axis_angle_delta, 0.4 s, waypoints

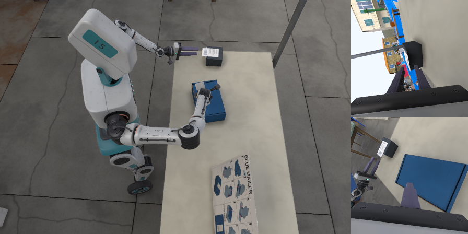R 531 24 949, 19 56 -80, 9 -83 -56, 0. L 619 410 884, 98 -9 -20, -19 8 -98, 35. Base. Camera 194 -774 2208, 10 47 -87, 96 -26 -3

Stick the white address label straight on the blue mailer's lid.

right position: 0.0 0.0 0.0; gripper: 0.3
left position: 0.4 0.4 -0.6; rotation: 0.21 0.60 0.77 1.2; gripper: 3.4
base: 0.0 0.0 0.0
